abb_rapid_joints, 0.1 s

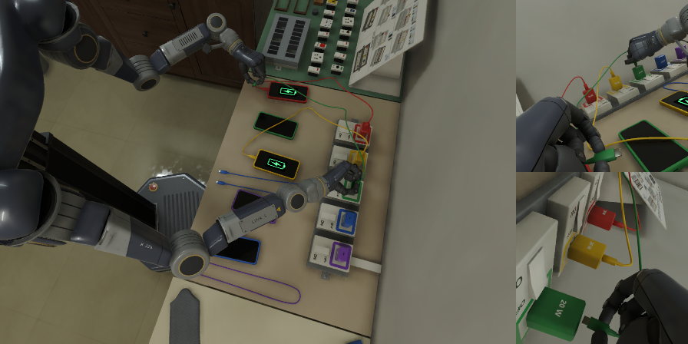R joints 18 47 -54 47 -12 -5 -24, 784 -158 109, 87 -37 -32, 42 90 9, 0, tips 19 36 106, 19 57 108, 7 45 62, -10 43 55, -22 43 50. L joints 57 31 -37 71 85 -78 -60, 533 260 91, 18 -55 -82, -71 50 -50, 1, tips 16 -35 106, 19 -56 108, 7 -45 62, -10 -43 56, -22 -42 51. Torso joints 577. Base. Camera 466 -386 920, 2 36 -93, 99 -15 -4
T_ROB_R: MoveAbsJ [18.5,47.5,-53.9,47.3,-12.4,-5.0,-24.4], vmax, fine, tool0;
T_ROB_R: g_MoveTo 0.3;
T_ROB_R: Set_thumb [19.3,35.9,105.7];
T_ROB_R: Set_index [19.2,57.2,107.7];
T_ROB_R: Set_middle [6.5,45.1,61.6];
T_ROB_R: Set_ring [-10.3,43.2,54.9];
T_ROB_R: Set_little [-22.4,42.6,49.8];
T_ROB_L: MoveAbsJ [57.0,30.7,-37.0,70.7,85.5,-77.6,-60.4], vmax, fine, tool0;
T_ROB_L: g_MoveTo 0.6;
T_ROB_L: Set_thumb [15.6,-35.2,106.0];
T_ROB_L: Set_index [18.6,-56.5,107.6];
T_ROB_L: Set_middle [6.6,-45.2,62.4];
T_ROB_L: Set_ring [-10.4,-42.9,55.8];
T_ROB_L: Set_little [-22.1,-42.0,50.9];
Set_torso [577.4];
Set_base [0.0,0.0,0.0];

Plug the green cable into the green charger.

T_ROB_R: MoveAbsJ [19.7,49.0,-58.0,48.0,-11.4,-6.9,-24.9], vmax, fine, tool0;
T_ROB_R: g_MoveTo 0.0;
T_ROB_R: Set_thumb [20.8,46.2,100.4];
T_ROB_R: Set_index [20.6,46.9,102.4];
T_ROB_R: Set_middle [6.5,45.0,61.6];
T_ROB_R: Set_ring [-10.5,43.1,54.8];
T_ROB_R: Set_little [-21.9,42.6,49.8];
T_ROB_L: g_MoveTo 0.0;
T_ROB_L: Set_thumb [17.2,-46.0,100.2];
T_ROB_L: Set_index [20.6,-45.4,101.5];
T_ROB_L: Set_middle [6.7,-44.4,62.9];
T_ROB_L: Set_ring [-10.6,-43.2,55.7];
T_ROB_L: Set_little [-21.6,-41.9,50.8];
Set_base [0.0,0.1,0.0];
